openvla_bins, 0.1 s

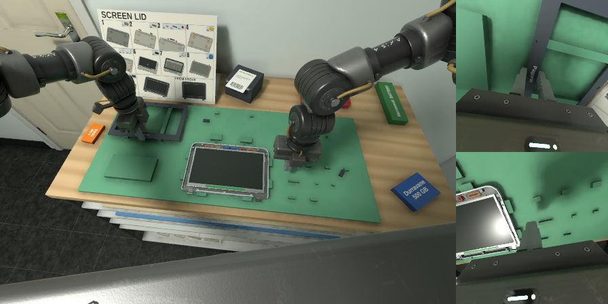R 177 43 631, 0 54 84, 99 9 -6, 0. L -295 -65 738, 0 53 85, 11 -84 53, 23. Base. Head -7 58. Camera 625, 0 -53 -85

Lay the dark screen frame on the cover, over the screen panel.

128 128 128 128 128 128 0 128 126 126 128 128 128 32 128 128 128 128 128
